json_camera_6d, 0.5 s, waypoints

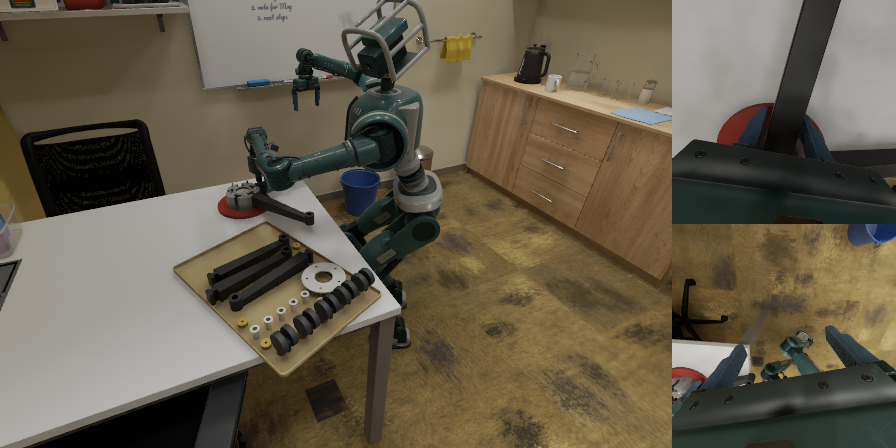R -133 -543 1704, 0 83 56, 76 -37 54, 110. L -279 -143 1449, 2 82 57, 68 41 -61, 46. Base. Camera 733, -1 -83 -56
{"right": {"position": [-0.133, -0.543, 1.704], "rotation": [-0.655, -0.424, 0.625, 0.755, -0.367, 0.543], "gripper": 0.110}, "left": {"position": [-0.279, -0.143, 1.449], "rotation": [0.732, -0.402, 0.550, 0.681, 0.405, -0.610], "gripper": 0.046}, "base": [0.000, 0.000, 0.000]}

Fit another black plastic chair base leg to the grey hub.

{"right": {"position": [-0.133, -0.543, 1.704], "rotation": [-0.655, -0.424, 0.625, 0.755, -0.367, 0.543], "gripper": 0.110}, "left": {"position": [-0.280, -0.171, 1.409], "rotation": [0.732, -0.403, 0.549, 0.681, 0.405, -0.611], "gripper": 0.046}, "base": [0.000, 0.000, 0.000]}
